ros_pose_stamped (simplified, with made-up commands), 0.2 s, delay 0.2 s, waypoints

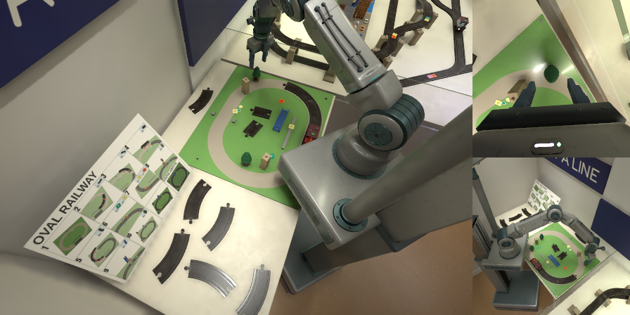R 679 13 910, 0 0 -100, 18 -98 0, 63. Base. Camera -109 516 1617, 45 -23 -86, -43 -90 2
pose: {position: {x: 0.6790, y: 0.0128, z: 0.9099}, orientation: {x: -0.996, y: -0.091, z: -0.001, w: 0.002}}
gripper: {position: 0.0633}
base: {forward: 0.0000, left: 0.0000, turn_left: 0.000}

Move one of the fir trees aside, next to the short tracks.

pose: {position: {x: 0.6790, y: 0.0120, z: 0.8914}, orientation: {x: -0.996, y: -0.093, z: -0.005, w: 0.001}}
base: {forward: 0.0012, left: 0.0000, turn_left: -0.001}
